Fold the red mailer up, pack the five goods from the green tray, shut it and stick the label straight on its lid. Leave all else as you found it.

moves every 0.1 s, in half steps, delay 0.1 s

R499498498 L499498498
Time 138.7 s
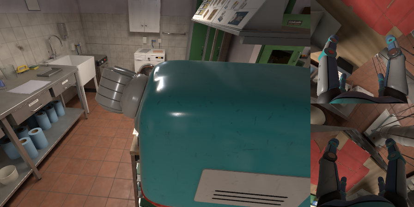C532 R616624377500600500400500508126t500427623i572500623m500572623r428500623e685571355 L556621421500600499600500491126t500573623i573500623m500427623r427500623e485566405

B497500502
B489500507
B478500515
B468500522
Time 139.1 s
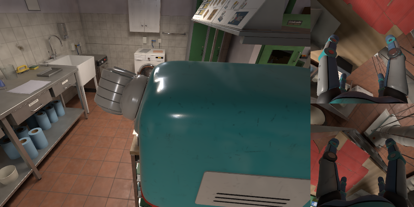C532 R616624376500600499400500507126t500427623i572500623m500572623r428500623e684571353 L554622418500600499600500492126t500573623i573500623m500427623r427500623e484566402

B458500528
B450500534
B444500540
B439501546
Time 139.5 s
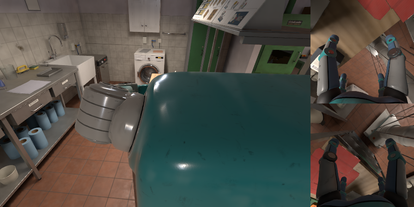C532 R611624359500600499400500500126t500427623i572500623m500572623r428500623e682571344 L547621398500600499600500499126t500573623i573500623m500427623r427500623e479566380

L499496496 B435501550
R500496497 B434501556
B436501558
B439501559
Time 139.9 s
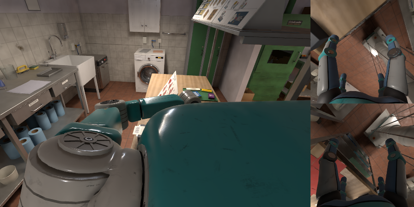C532 R607624336500600500400500491126t500427623i572500623m500572623r428500623e678571328 L539621368500600499600500508126t500573623i573500623m500427623r427500623e473566345

B444500558
B452501554
B460501547
B469502542
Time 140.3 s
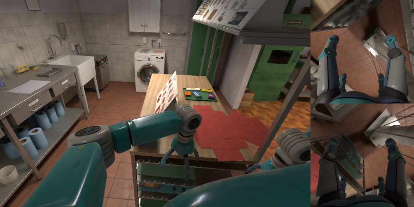C532 R603624318500600500402500481126t500427623i572500623m500572623r428500623e675571316 L533621343500600500598500518126t500573623i573500623m500427623r427500623e469566312

B480502534
B492502527
L500500506 B499502521
L500500506 B501502518
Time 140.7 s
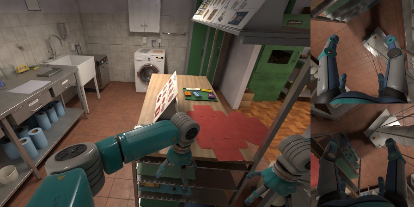C532 R600624314500600500403500475126t500427623i572500623m500572623r428500623e672571315 L528621334500600500597500524126t500573623i573500623m500427623r427500623e467566297

B502503522
B502503528
B502505535
B503506544
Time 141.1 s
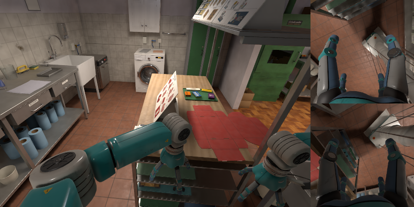C532 R594624318500600500406500466126t500427623i572500623m500572623r428500623e665571326 L520621332500600500594500533126t500573623i573500623m500427623r427500623e462566288

B504507551
B505508557
L499498498 B505510560
B505512563
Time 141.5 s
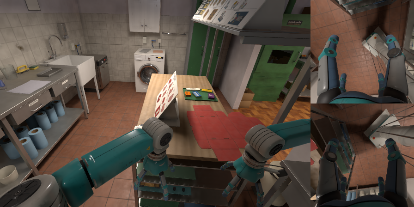C532 R581624324500600500413500452126t500427623i572500623m500572623r428500623e653571341 L507621326501600499588500547126t500573623i573500623m500427623r427500623e457566276

B506514567
B506516571
R497498500 L499498498 B506518570
B506520570
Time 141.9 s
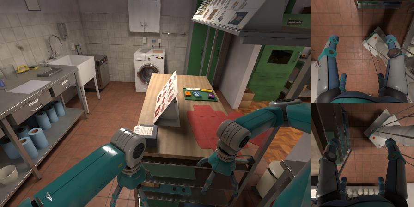C532 R561624329500600500426500433126t500427623i572500623m500572623r428500623e628571362 L488621314501600500575500566126t500573623i573500623m500427623r427500623e452566255

B506523568
B505526564
B505529560
R502498499 B504531556
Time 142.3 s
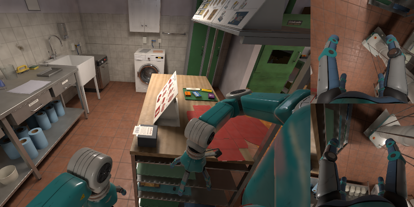C532 R538624331501600500445500416126t500427623i572500623m500572623r428500623e594571379 L471621298501600500555500583126t500573623i573500623m500427623r427500623e451566231

L500498500 B503534550
B503536547
B503539542
B502541535
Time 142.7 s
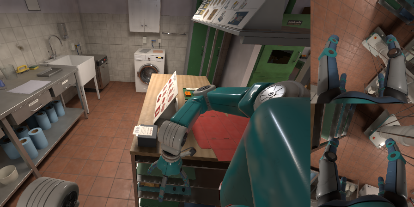C532 R518624328500600500464500407126t500427623i572500623m500572623r428500623e562572387 L460621281501600500537500593126t500573623i573500623m500427623r427500623e455566211

B501542528
B500545519
R503498500 B499546511
B498548507
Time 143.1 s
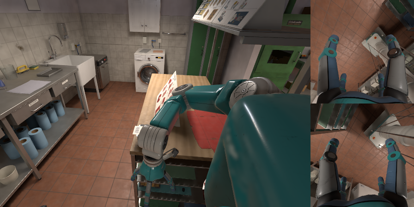C532 R506624324501600500477500403126t500427623i572500623m500572623r428500623e540572388 L454621270501600500524500597126t500573623i573500623m500427623r427500623e459566199

B497548505
hold
hold
hold
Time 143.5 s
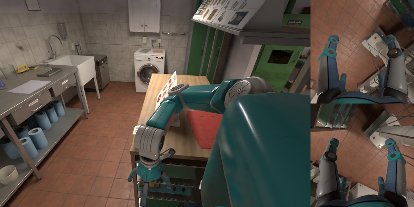C532 R504624324500600500478500402126t500427623i572500623m500572623r428500623e536572388 L453621269501600500523500597126t500573623i573500623m500427623r427500623e459566197

hold
L503496500
hold
hold
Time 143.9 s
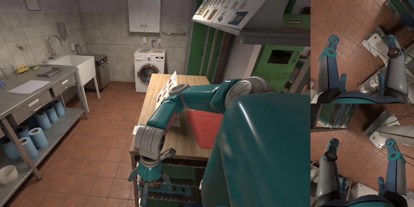C532 R505624324500600500478500402126t500427623i572500623m500572623r428500623e536572389 L453621270501600500523500597126t500573623i573500623m500427623r427500623e459566197

hold
B500500500
hold
Re498504501 Le499504498
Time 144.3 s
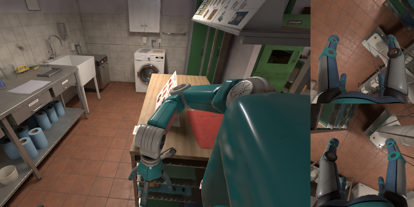C532 R505624325501600500476500403126t500427623i572500623m500572623r428500623e537571389 L453621272501600500525499597126t500573623i573500623m500427623r427500623e457566199

R497496497500498500500e492508499 L502496493500498500500e498508494
Re490510498 Le496510493
R506494498500500500500e493512501 L504494499e496510498
Re494512502 L501496504500502500500e497510503
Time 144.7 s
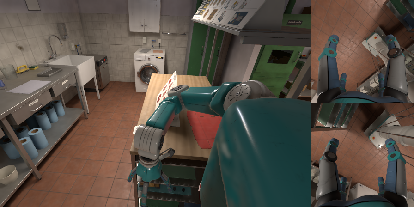C532 R504624324501600500479500402126t500427623i572500623m500572623r428500623e535573389 L453621269501600500523500597126t500573623i573500623m500427623r427500623e458567197

Re494512502 Le496512501
Re493512504 L500498500e496514501
R506498500e493514504 Le496514501
Re494514502 Le496514501
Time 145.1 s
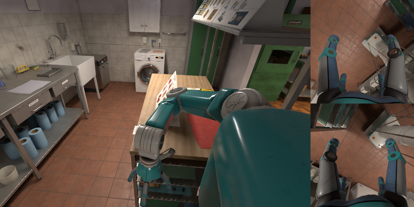C532 R504624324501600500479500402126t500427623i572500623m500572623r428500623e534576389 L453621269501600500523500597126t500573623i573500623m500427623r427500623e457570197

R503496500500502500500e493514501 L501496502e496514501
Re491512502 Le497512503
R502498499e493512501 Le496512501
Re496520498 L503498500e496512501
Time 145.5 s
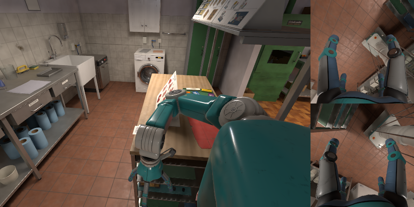C532 R504624324501600500478500403126t500427623i572500623m500572623r428500623e532579390 L453621270501600500523500597126t500573623i573500623m500427623r427500623e456573197

Re504550489 Le498510501
Re512576477 Le498508501
R503500500e511572472
Re507546483
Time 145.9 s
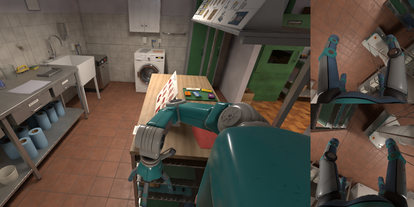C532 R504624324501600500478500403126t500427623i572500623m500572623r428500623e533589387 L453621270501600500523500597126t500573623i573500623m500427623r427500623e456575198

hold
hold
R469466492502500509500t500502500i499500500m500499500r501500500e462460501 L491470481502500509500t500498500i498500500m500502500r502500500
R436434487503500516500t500510500i490500500m500490500r510500500e429414503 L481440463503500516500t500490500i490500500m500510500r510500500
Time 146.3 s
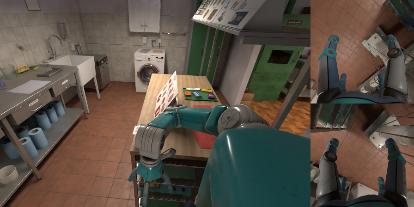C532 R504623324500600500478500403126t500427623i572500623m500572623r428500623e533594385 L453620269500600500523500597126t500573623i573500623m500427623r427500623e456576198

R425424483504500517500t500512500i488500500m500488500r512500500e428394502 L475428456504500517500t500488500i488500500m500512500r512500500e484440453
R426424485506500519500t500511500i489500500m500489500r511500500e439392497 L478430456504500517500t500489500i489500500m500511500r511500500e484434451
R427424486504500520500t500508499i490500499m500490499r510500499e449392493 L480430459503498519500t500492500i489500500m500511500r511500500
R429424485503500519500t500506500i489500500m500489500r511500500e459398486 L480430459503498519500t500494500i489500500m500511500r511500500
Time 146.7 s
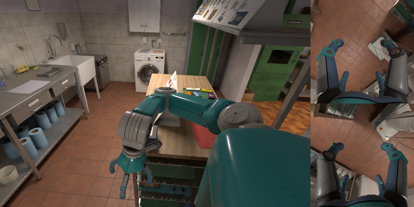C532 R486607321486599504478501403106t500440623i560500624m500560624r440500624e518573385 L447605260486599504523500597107t500560623i560500623m500440623r440500623e453564188

R427424483503500519500t500505500i489500500m500489500r511500500e465424480 L478430456504500520500t500495500i489500500m500511500r511500500e500452455
R426424485503500519500t500505500i488500500m500488500r512500500 L476430457504500520500t500495500i489500500m500511500r511500500
R426426485504500520500t500506500i489500500m500489500r511500500e472436474 L478430459504500517500t500494500i489500500m500511500r511500500e508440454
R429426485504500520500t500507500i489500500m500489500r511500500e475438474 L479430460504500517500t500493500i489500500m500511500r511500500
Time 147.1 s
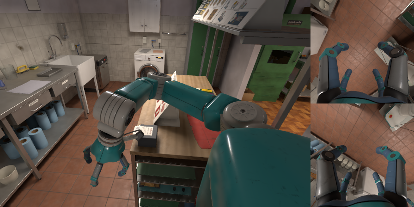C532 R469591318472596507478500403086t500447623i547500623m500547623r453500623e510556381 L441590251471596507523500597087t500553624i547500623m500453623r453500623e453554177

R429424485504500520500t500508500i495500500m500495500r505500500e475456471 L479430457503500519500t500492500i495500500m500505500r505500500
R432430485504500517500t500509500i495500500m500495500r505500500 L480434459503500519500t500491500i495500500m500505500r505500500
R458456491502500511500t500509500i496500500m500496500r504500500 L489460475t500491500i496500500m500504500r504500500
Rt500503500i493500499m500493499r507500499 Lt500498500i493500499m500507499r507500499
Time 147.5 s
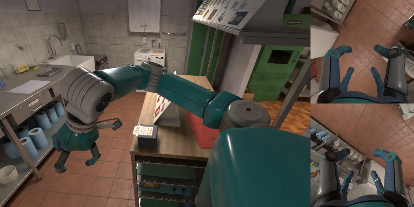C532 R453576315460591510477501403069t500457623i539500623m500539623r461500623e504544374 L436576242459591510523500597069t500543624i540500624m500461624r461500624e455544167

Rt500513497i477500493m500477493r523500493 L501496502t500487497i478500494m500522494r522500494
Rt500503499i496500499m500496499r504500499 Lt500496499i495500499m500505499r505500499
Rt500502500i505500501m500505501r495500501 Li505500501m500495501r495500501
R502496499 Lt500503501
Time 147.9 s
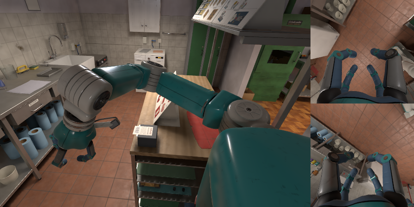C532 R453576315459591510478500403051t500465622i529500622m500529622r471500622e503544374 L436576242459591509523500597051t500535622i529500622m500471622r471500622e456543166

L503496500
L504496499i503500500m500497500r497500500
hold
hold
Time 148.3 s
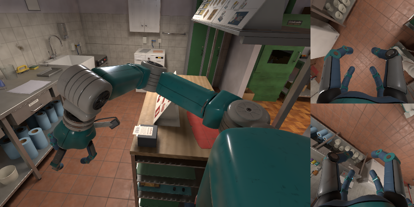C532 R453575315459591510477500403059t500463623i536500623m500536623r464500623e503544374 L436575242459591509523500597060t500537623i537500623m500463623r463500623e456543166

hold
hold
L503496500
hold
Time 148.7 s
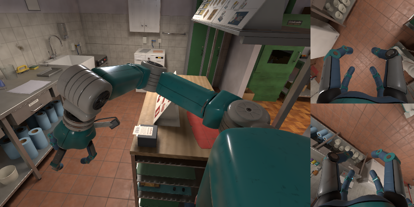C532 R453575315459591510477500403060t500463623i536500623m500536623r464500623e503544374 L436575242459591509523500597060t500537623i537500623m500463623r463500623e456543166

Re499504498 Le501504502
Re500506497 L502496499e501508502
Le501508502
Re500508497 Le500508503
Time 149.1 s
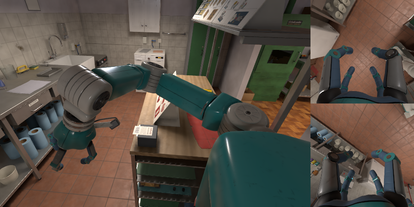C532 R453576315459591510477500403060t500463623i536500623m500536623r464500623e503544374 L436575242459591509523500597060t500537623i537500623m500463623r463500623e456544166

Re499512496 L503496500e501512504
Re499514496 Le501514504
R503494500e499514496 Le501514504
Re498514494 Le501514504
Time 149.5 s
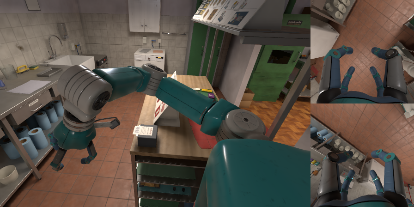C532 R453575315459591510477500403060t500463623i536500623m500536623r464500623e503547373 L436575242459591509523500597060t500537623i537500623m500463623r463500623e456546167

Re499516493 Le501516504
Re499516493 L503496500e502518506
Re499518493 Le502518506
Re499518493 Le502518506
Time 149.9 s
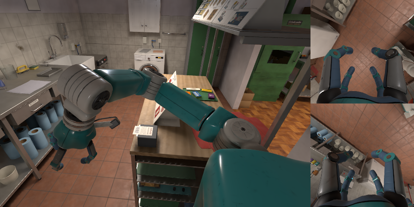C532 R453575315459591510477500403060t500463623i536500623m500536623r464500623e503550372 L436575242459591509523500597060t500537623i537500623m500463623r463500623e456550168

R503496497500498500500e499518493 Le502518506
Re499518493 L502496499e502518506
Re499518493 Le504518507
Re499520490 Le502520509
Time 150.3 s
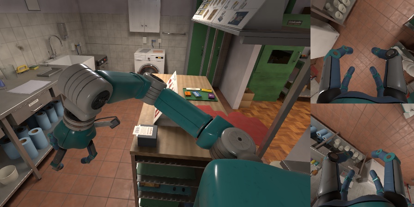C532 R453575315459591509478500402060t500463623i536500623m500536623r464500623e503555370 L436575242459591509523500597060t500537623i537500623m500463623r463500623e457555170

Re499520490 Le502522509
Re499520490 Le502520509
R504498499e499520490 Le502520509
Re499520490 Le504520510
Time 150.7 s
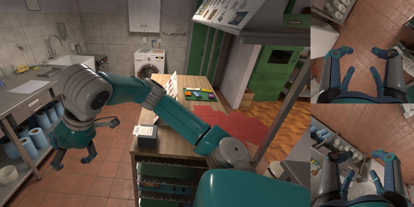C532 R453575315459591509478500402060t500463623i536500623m500536623r464500623e503558368 L436575242459591509523500597060t500537623i537500623m500463623r463500623e458558172

Re498520489 L503498500e504520510
Re498520489 Le504520510
Re498520489 Le504520510
Re498518489 Le504520510
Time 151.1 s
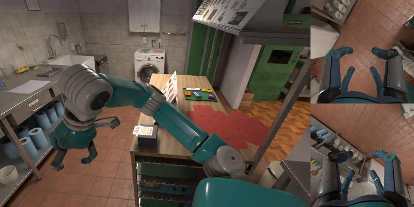C532 R453575315459591509478500402060t500463623i536500623m500536623r464500623e502563366 L436575242459591509523500597060t500537623i537500623m500463623r463500623e458562174

Re499516490 Le502518509
R502498499e499512493 Le502514506
Re500510494 L502498499e501510504
R503500500e502508496 Le503510503
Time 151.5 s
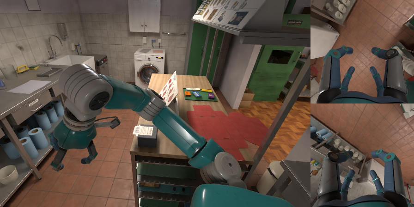C532 R453575315459591509478500402060t500463623i536500623m500536623r464500623e502566363 L436575242459591509523500597060t500537623i537500623m500463623r463500623e459566176

hold
L503500500
hold
hold
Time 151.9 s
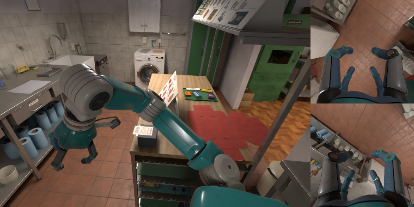C532 R453575315459591510478500402060t500463623i536500623m500536623r464500623e502567363 L436575242459591509523500597060t500537623i537500623m500463623r463500623e460567177

L502498499
hold
hold
R503498500 L503498500 B502501500
